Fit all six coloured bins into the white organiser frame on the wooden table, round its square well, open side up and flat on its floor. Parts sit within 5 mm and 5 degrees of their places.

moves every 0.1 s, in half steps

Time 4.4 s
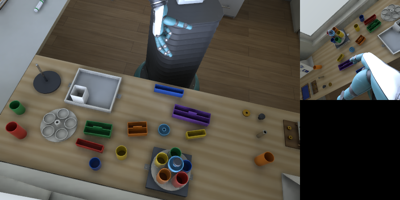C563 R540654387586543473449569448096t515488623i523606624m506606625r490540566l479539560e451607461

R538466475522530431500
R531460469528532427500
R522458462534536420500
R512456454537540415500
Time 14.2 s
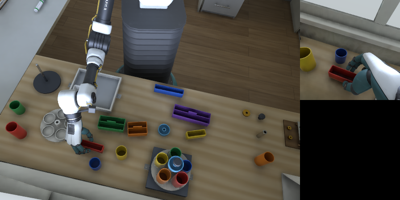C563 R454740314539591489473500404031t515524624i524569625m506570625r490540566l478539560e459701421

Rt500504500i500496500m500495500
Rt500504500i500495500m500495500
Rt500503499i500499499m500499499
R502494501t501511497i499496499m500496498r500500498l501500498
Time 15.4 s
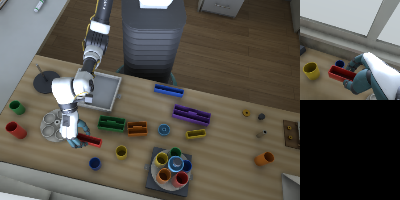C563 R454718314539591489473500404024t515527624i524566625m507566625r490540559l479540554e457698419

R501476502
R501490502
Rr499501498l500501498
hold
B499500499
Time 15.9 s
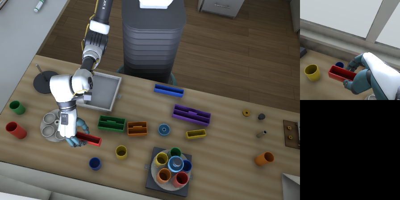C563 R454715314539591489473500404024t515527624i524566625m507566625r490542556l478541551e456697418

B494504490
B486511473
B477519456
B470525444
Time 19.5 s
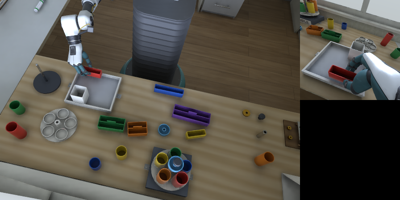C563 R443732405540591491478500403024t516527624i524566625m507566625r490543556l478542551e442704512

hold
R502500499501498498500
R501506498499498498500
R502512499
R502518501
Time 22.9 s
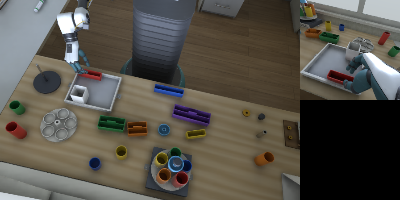C563 R439729406545588487474499403022t515529624i524567625m506564625r490540566l479539559e434697516

R475476508497512489500t500503500i500495500m500497500
R486486505498508493500i500495500
Rt500504499i500499499m500497499
Rt500501500i500498500m500499500
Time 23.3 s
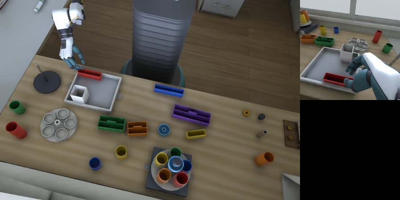C563 R435726408549586483468500405015t515532624i524562625m506561625r490540566l479539559e428689520

Rt500505499i500497500m500497499r500500499
R502496499t501509497i499494499m500495498r500500497l500500498
Rt500499500i500500501m500501500r500499500l500500501 B500501503
Ri500502500r500500501l500500501 B500503510
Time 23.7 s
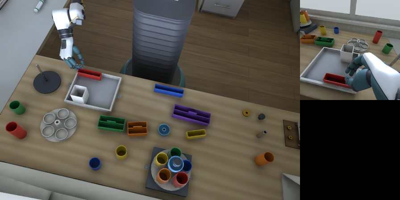C563 R436726407549586483468499405005t516538622i523559625m506558624r490540565l479539559e428689519

B499505522
Rt500498501i500501500 B498508534
B498512544
B498514553
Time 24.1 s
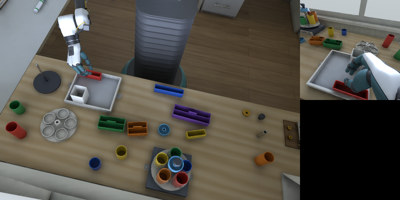C563 R448726398550586488477499403014t515532624i523561625m506561625r490540566l479539560e431689509

B497516561
R502498501 B496518569
B496519574
B496519577
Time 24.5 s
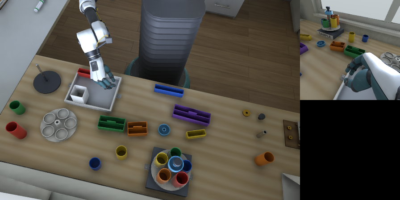C563 R479726382552586498497500400014t515532624i523561625m506561625r490540566l479539560e439689487

B496520579
B496520578
B496520576
B496519573
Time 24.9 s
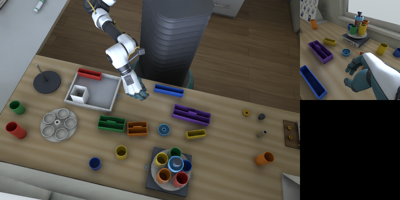C563 R517726372550586510520500402014t515532624i523561625m506561625r490540566l479539560e454689465

B496517568
B497515560
B497513552
B498511542
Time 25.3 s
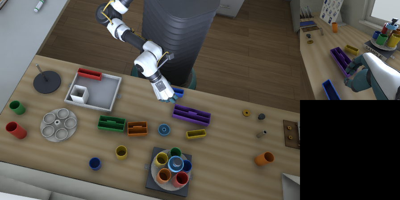C563 R549726371548586519538500408014t515532624i523561625m506561625r490540566l479539560e469689450

B499508531
B499505520
B499502509
hold
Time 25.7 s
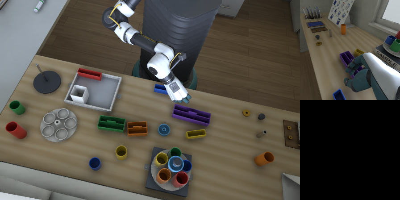C563 R560726372546586523544500410014t515532624i523561625m506561625r490540566l479539560e476689446

hold
hold
hold
R506498485500504500500
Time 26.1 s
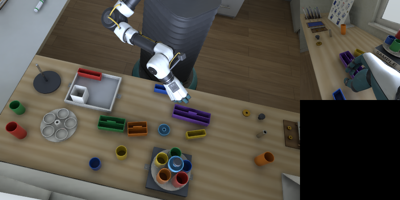C563 R560726372546586522544500410014t515532624i523561625m506561625r490540566l479539560e475689446

R511498466500508500500
R519498437500514500500
R525500414499518502500
R531502399499522502500
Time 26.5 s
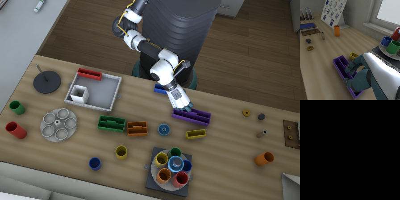C563 R563726359548586518536500407014t515532624i523561625m506561625r490540566l479539560e490699442

R532502397500522500500
R530500396500524500500
R527500398498524501500
R526502412498520501500
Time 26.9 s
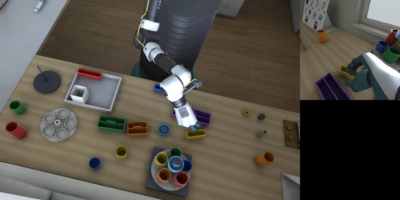C563 R570728336551585511520501402014t515532624i523561625m506561625r490540566l479539560e515702431

R521504429498516501500
R511508459499510502500
R504512485499506502500
R501508498
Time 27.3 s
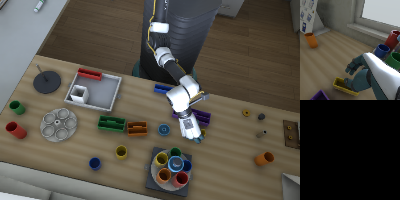C563 R573730326551586507513501401014t515532624i523561625m506561625r490540566l479539560e526699425

R499502502
hold
hold
R499508504498500499500
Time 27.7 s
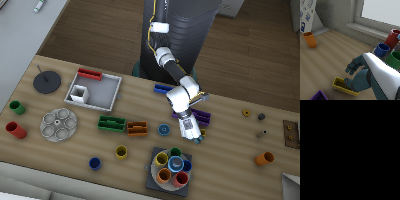C563 R573731326551586507512501401014t515532624i523561625m506561625r490540566l479539560e526699425

R497520503
R497528503
R499528502498500499500
R499526502
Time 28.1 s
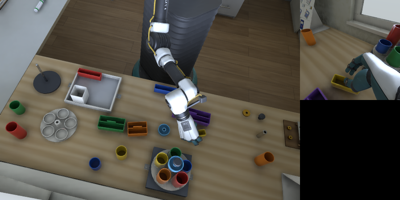C563 R573737326551586506512500401014t515532624i523561625m506561625r490540566l479539560e526700426

R499518502t500505500i500495500m500496500
R501508502
R501504502t500505500i500494500m500495500
Rt500504500i500494500m500495500
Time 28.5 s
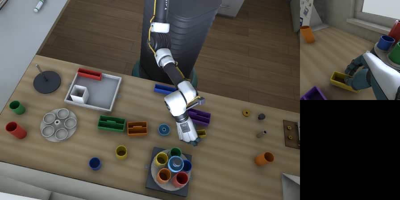C563 R573740326551586506512499401005t515537624i524556626m506557625r490540566l479539560e527700426

Rt500504500i500494500m500495500
Rt500504500m500495500
Rt500505498i499497498m500499499
Rt501514495i498494497m499496497r500500497l500500498
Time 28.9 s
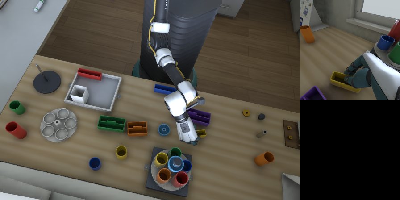C563 R573740326551586506512499401000t515538625i524553626m507553626r490540566l479539560e527700426

Rt502521491i498491496m499492495l501500497
R501490504t503521491i498490496m499491495r500500497
R499476504i497489495m499490495r500500497l501501497
R488458513500498500500r500500497
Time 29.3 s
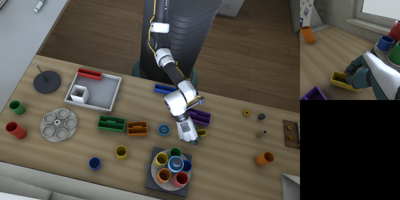C563 R573739326551586506512499401000t515541624i524552626m506554625r490540562l479539556e526700426

R470440529500496500500r500500497l500500498
R448434546500492500500r500500497l500500498
R433440559500488500500
R426458567500488500500r500501497l500501498
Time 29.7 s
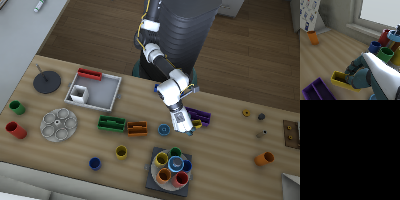C563 R563727334551586508517499401000t515541624i523553625m506553625r490540559l479540554e509700431

R423474571500486500500
R436486562500488500500
R455492544500492500500r499501499l500501499
R476496527500494500500
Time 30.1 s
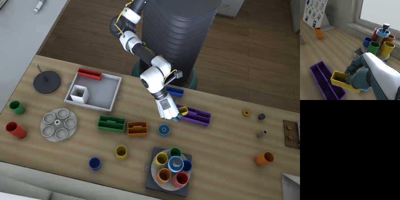C563 R549724346550586511525498403000t515541624i523553625m506553625r490541557l478541552e484691437

R491496512
Rr500502499l500501499
hold
hold
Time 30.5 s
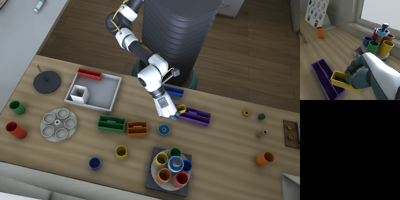C563 R548724348549586512526498403000t515541624i523553625m506553625r490543556l478542551e481688438

B499499497
B495498487
B489495472
B483493457
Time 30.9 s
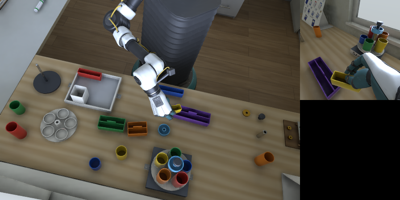C563 R539724349550586510522499402000t515541624i523553625m506553625r490543556l478542551e475688443

B479491446
B475490436
B473489431
B472489427
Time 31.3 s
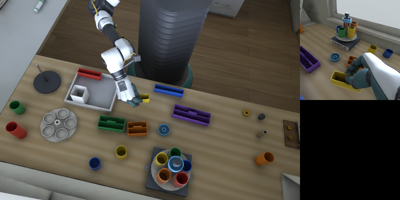C563 R500724364551586501504499400000t515541624i523553625m506553625r490543556l478542551e455688467

B472489428
B473490431
B476491438
B480492447
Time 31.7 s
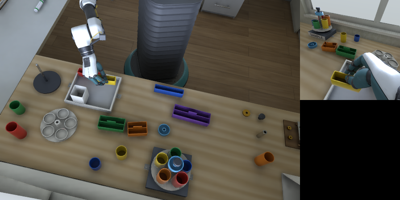C563 R462724388550586490483498401000t515541624i523553625m506553625r490543556l478542551e439688498

B484493460
B490496474
B496498488
hold
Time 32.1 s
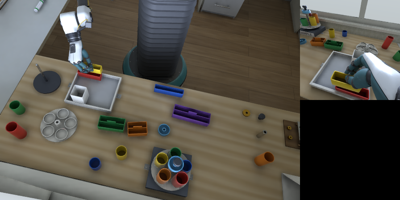C563 R447723401549586486475498403000t515541624i523553625m506553625r490543556l478542551e434688512

hold
hold
hold
hold
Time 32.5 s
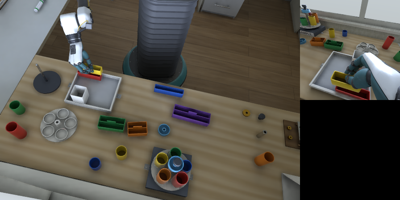C563 R448724400549586486475499403000t515541624i523553625m506553625r490543556l478542551e434688512

R496496493498500499500t502519492i498489496
R488498482
R484506473496502499500
R484512473
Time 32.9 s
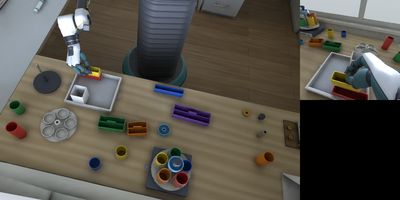C563 R445725396549586485475497403000t515540624i523552626m506553625r490543556l478542551e437690508

R492516483
R497514495
R501508502
R501500502
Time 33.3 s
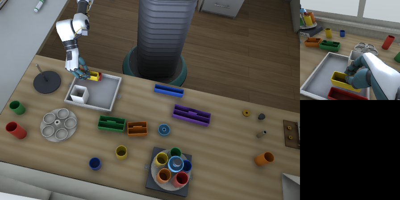C563 R444728394549585484474497403000t515540624i524552626m506553625r490543556l478542551e439693506

hold
hold
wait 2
R501494502498500499500
hold
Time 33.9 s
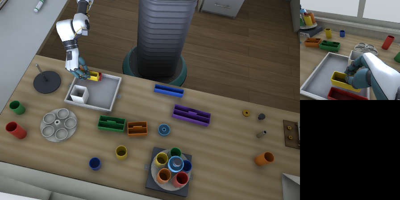C563 R444728394550585483474496403000t515540624i524552626m506553625r490543556l478542551e439693506

hold
hold
R502500499
R503506497501502498500
R505514497
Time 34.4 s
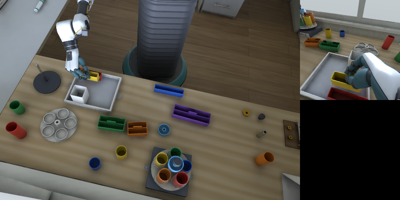C563 R444729394550585483474496404000t515540624i524552626m506553625r490543556l478542551e440693505

R504518501
R503524503
R501528504
R503528505
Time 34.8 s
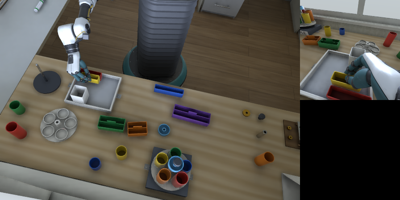C563 R444735394550585483473497404000t515540624i524552626m506553625r490543556l478542551e443695505

R502522507
R502514507
R503508505
R503504503
